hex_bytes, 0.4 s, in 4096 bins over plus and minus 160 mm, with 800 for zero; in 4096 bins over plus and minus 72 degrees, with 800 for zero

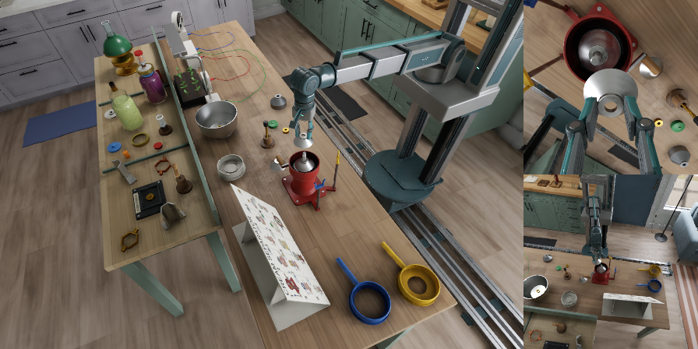R 81 802 843, 0 100 1, -91 0 40, 31. Camera 1071, -7 77 63, 100 9 0

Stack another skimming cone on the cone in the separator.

978753850800800800FFF
